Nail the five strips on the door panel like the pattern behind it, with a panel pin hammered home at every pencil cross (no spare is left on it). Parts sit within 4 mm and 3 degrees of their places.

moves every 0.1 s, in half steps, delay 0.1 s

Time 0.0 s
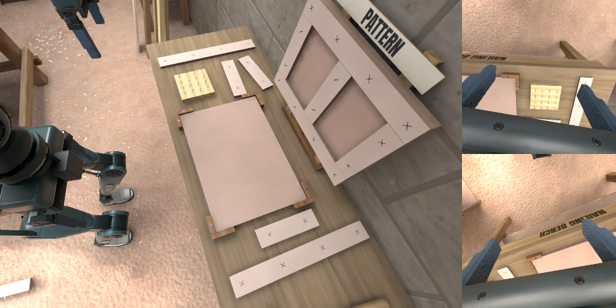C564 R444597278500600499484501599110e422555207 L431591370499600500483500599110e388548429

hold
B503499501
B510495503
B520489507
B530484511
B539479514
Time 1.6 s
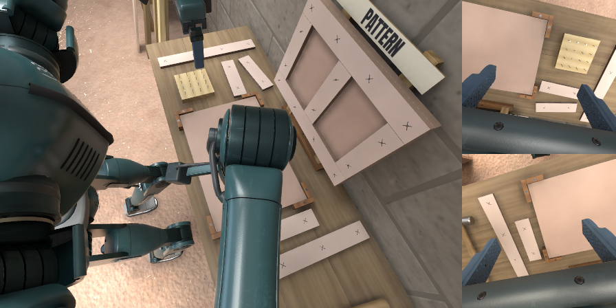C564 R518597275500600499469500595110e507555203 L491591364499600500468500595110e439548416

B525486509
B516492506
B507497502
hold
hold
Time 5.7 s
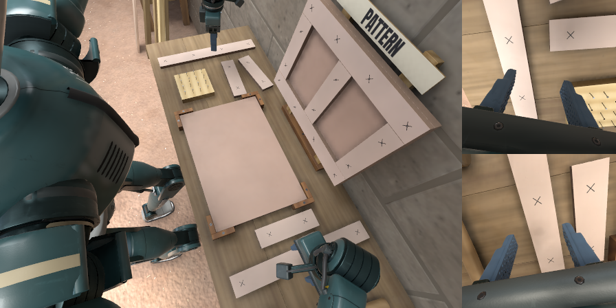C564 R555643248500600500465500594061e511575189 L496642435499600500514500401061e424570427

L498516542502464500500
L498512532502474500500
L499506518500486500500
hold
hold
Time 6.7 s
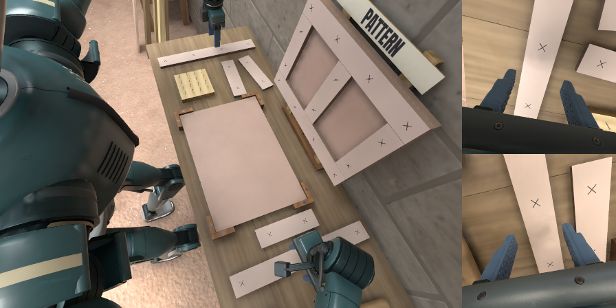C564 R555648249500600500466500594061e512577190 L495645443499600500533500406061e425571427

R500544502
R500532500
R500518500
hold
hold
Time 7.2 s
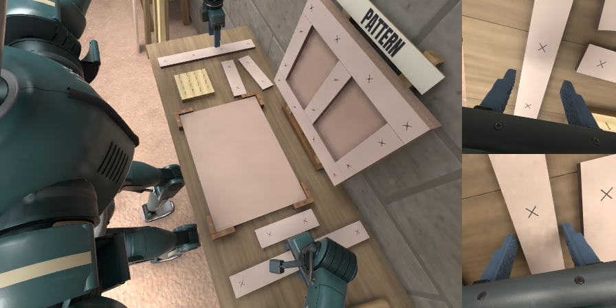C564 R555657249500600500466500594061e513580191 L495645443499600500533500406061e425571427

R500500500500500500477
hold
hold
hold
hold
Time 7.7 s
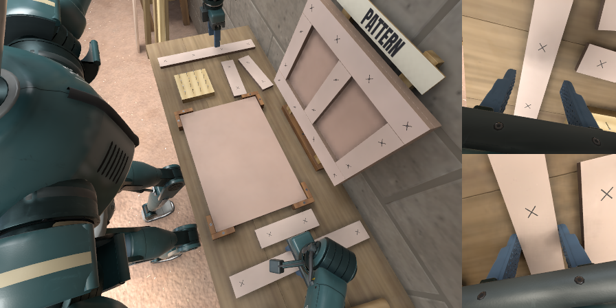C564 R555657249500600500466500594049e513580191 L495645443499600500533500406061e425571427

hold
R500474500
R497448504500502500500
R486436528500512498500
R470438552500522500500e512474516
R468456566500530500500
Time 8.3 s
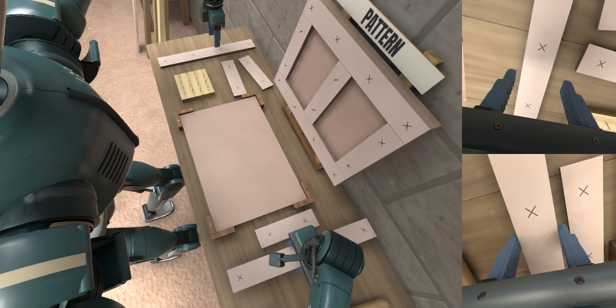C564 R552645255500600500474500597049e514576192 L495645442499600500533500406061e425572427

R472478573502534500500
R476494569502536500500
R481498566500538500500
R483500564500538500500
R483500566502538500500
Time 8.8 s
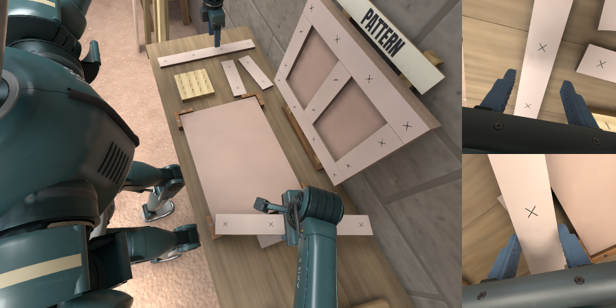C564 R546643273500600499509501600049e522574203 L495645443499600500533500406061e425572427

R485498567502538500500
R487498565500538500500e526496558
R489500567500538502500e524492560
R491500567502538500500 Le500498500
R494498570500538500500
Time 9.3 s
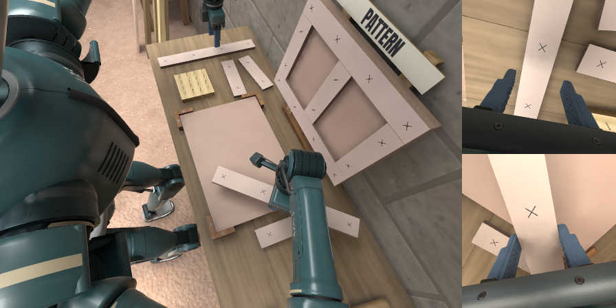C564 R543643291500600500543500590049e528573219 L495645443499600500533500406061e425572427

R496498570500538500500
R498500570500536500500
R500498573502536500500
R500500573500538500500
R502500573500538500500
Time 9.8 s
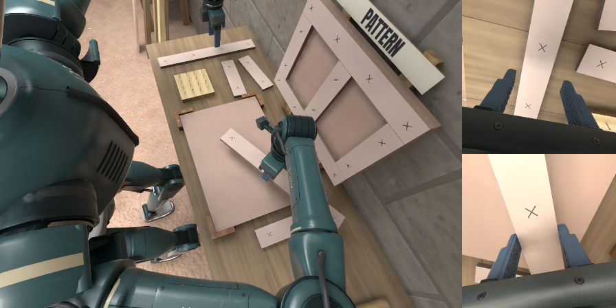C564 R542643311499600500572501569049e532574238 L495645443499600500533500406061e425571427

R504498573500538498500
R504500573500536498500
R504506573498536498500
R504510573496534497500
R505514563494526497500
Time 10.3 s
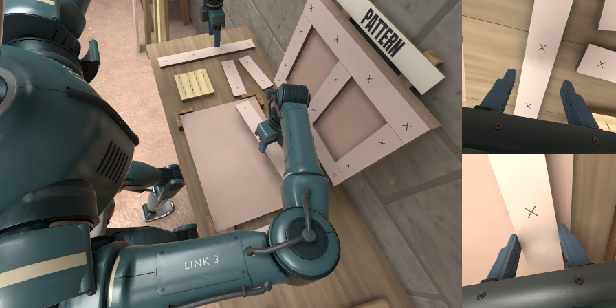C564 R543644332501600498593500538049e530576259 L495645443499600500533500406061e425571427

R504514547494518497500
R503510525
hold
R500498500500500500500
hold
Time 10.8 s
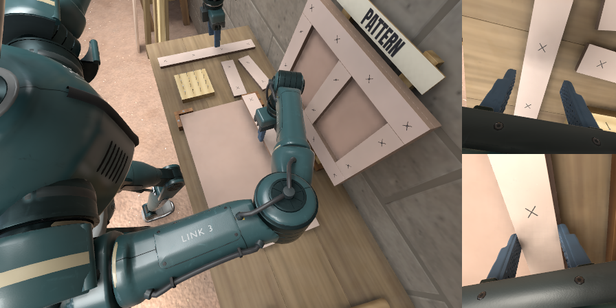C564 R544646337501600496595500532049e528578267 L495645443499600500533500406061e425571427

R500500500
R500510500
R500518500
R500522500
R500520502
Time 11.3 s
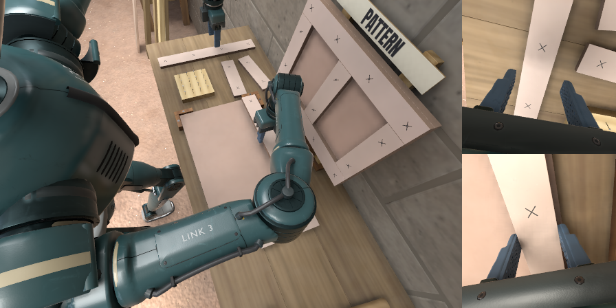C564 R544649337501600495595500532049e527580268 L495645443499600500533500406061e425571427

R496512514
R495504522
R496502516502500500500
R497504508504500501500
R497504506508500501500
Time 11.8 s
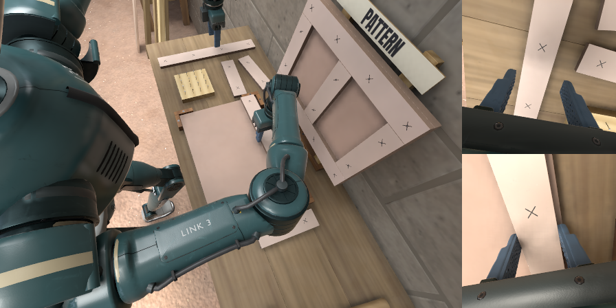C564 R543652339501600496595500533049e526582270 L496644442499600500533500406061e425571427

R499504506508500501500
R507500507
R511500506
R509500505
R502502502
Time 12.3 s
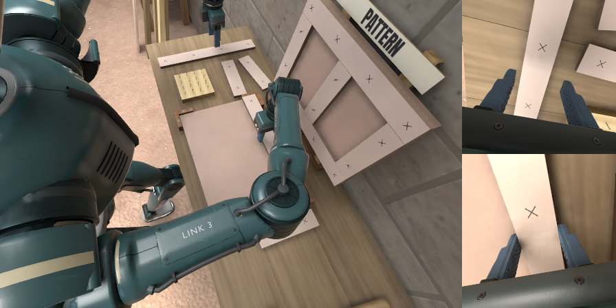C564 R545652340501600499594500533049e527582269 L495645443499600500533500406061e425571427

hold
hold
R500502502502500500512
hold
R500502500
hold
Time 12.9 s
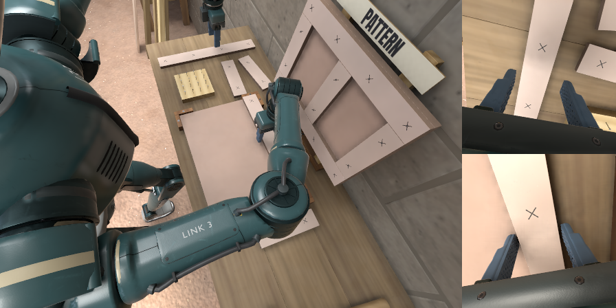C564 R545653340501600500594499533061e527583269 L495645443499600500533500406061e425571427

R500488498
R500466498
R502454484500490500500
R504454456500474500500
R503466434500460500500 L500500500
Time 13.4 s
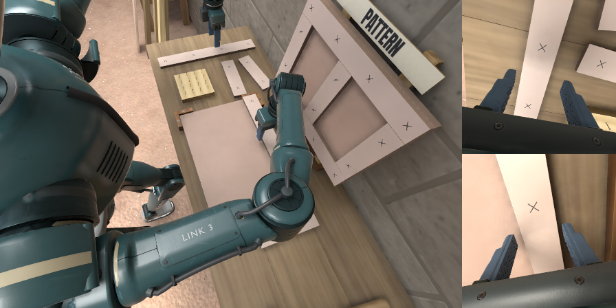C564 R545645336501600500591499541061e529578264 L495645443499600500533500406061e425571427

R503478422500452500500
R503488420500450502500
R503490418500448502500
R503492420500448500500
R503494422500448500500
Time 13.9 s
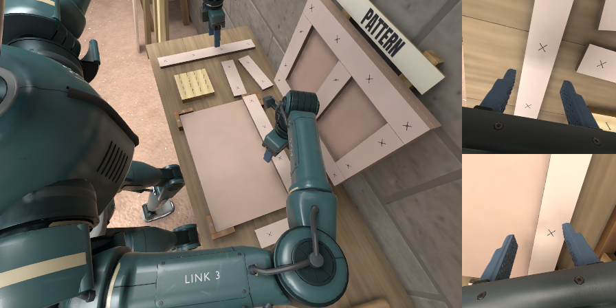C564 R546641317500600500566500575061e532575241 L495645443499600500533500406061e425571427

R505494420498448500500
R505496422498450500500
R503498424500450500500
R503498424500448500500
R505498424498448500500
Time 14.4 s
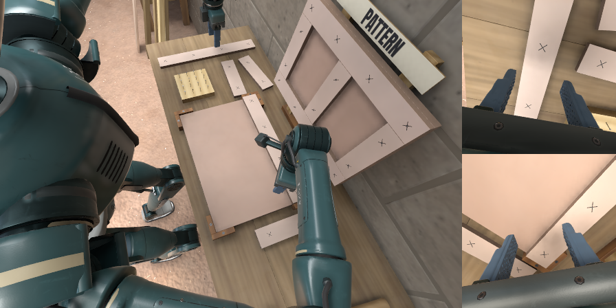C564 R547640293500600501519499598061e529574221 L495645443499600500533500406061e425571427

R505500424498450500500
R503504422500450500500e473496434
R503510420500452500500
R502512428498460500500
R502514442498472500500
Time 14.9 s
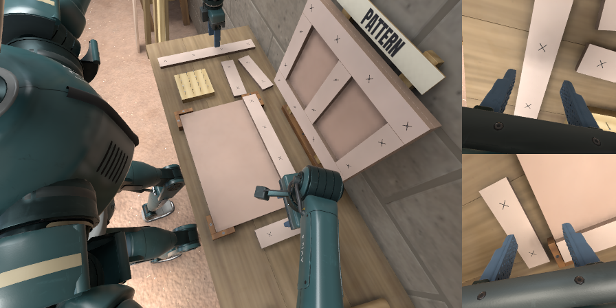C564 R548641274500600500478500598061e522574203 L495645443499600500533500406061e425571427

R501510464500484500500
R500506484500492500500
hold
hold
hold
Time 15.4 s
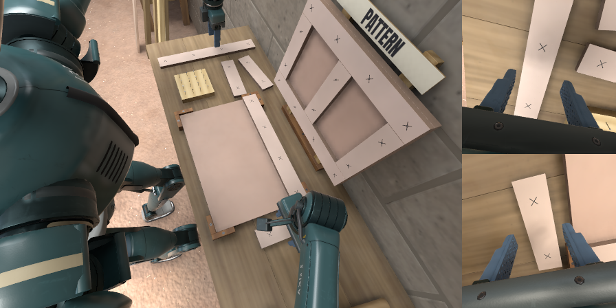C564 R548643267500600500467500594061e519575199 L495645443499600500533500406061e425571427

L498520500
L498540502
L496552501
L498552502
L498544502502500500500
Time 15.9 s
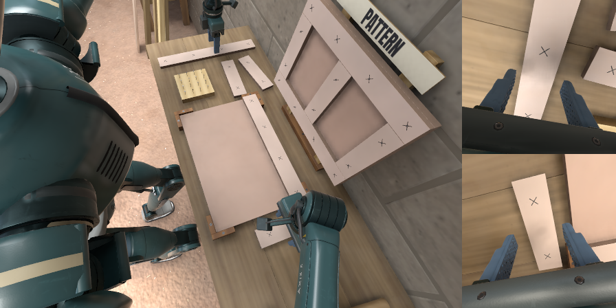C564 R548643267500600500468500595061e519575199 L495655443498600500533500406061e427574427

L500532500
L500518500
L500506500
hold
L500500500500500500477
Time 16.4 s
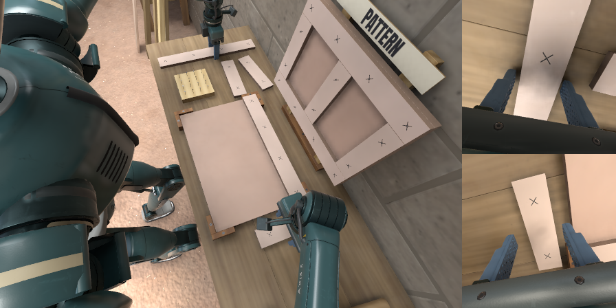C564 R548643267500600500468500595061e519575199 L494659443498600501533501406061e428576426

hold
hold
hold
hold
hold
L500476498
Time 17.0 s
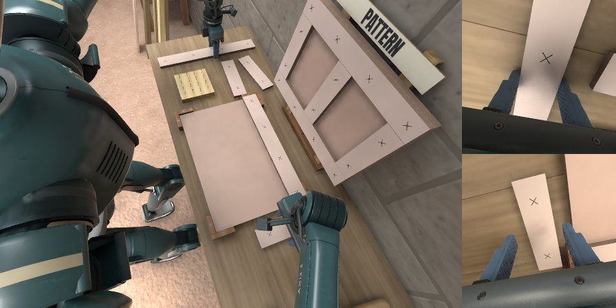C564 R548643267500600500468500595061e519575199 L494659443498600501533501406049e428576426

L499450494500502500500
L500434470500508498500
L498436443500514498500e478474501
L499448419500520498500
L499466403498526500500
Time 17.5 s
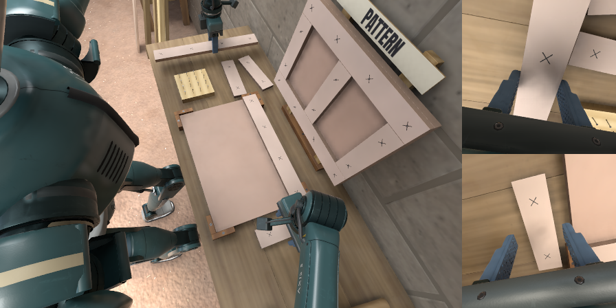C564 R548643267500600500468500595061e519576199 L495645432500600501524501403049e422571427

L498484399498532500500
L500494401500536500500
L499498403500536502500
L499500403500536502500
L500500401498538500500
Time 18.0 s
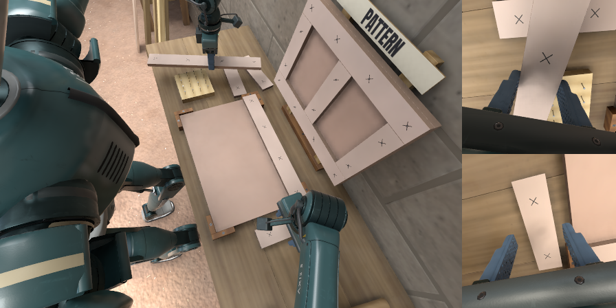C564 R548643267500600500468500595061e519575199 L495643405500600501492501400049e425570426

L498500401498538500500e537488493
L498500401500538500500e546484490
L499500403500536500500e552486487
L499500403500536502500e561490482
L498500401500536502500e568490477
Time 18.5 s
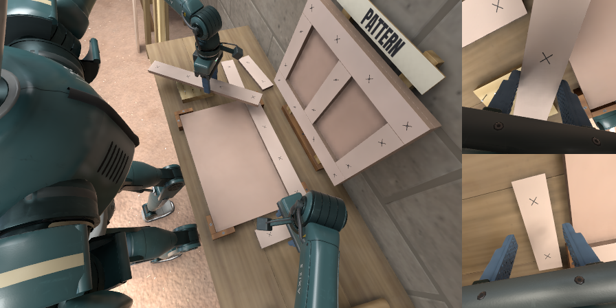C564 R548643267500600500468500595061e519575199 L495643378500600500457500410049e439566423

L498500403500536500500e568490473
L500498401500538500500e573492468
R500500500 L500500399500536500500e579492459
L498500399498536500500e578490450
L498498401498536500500
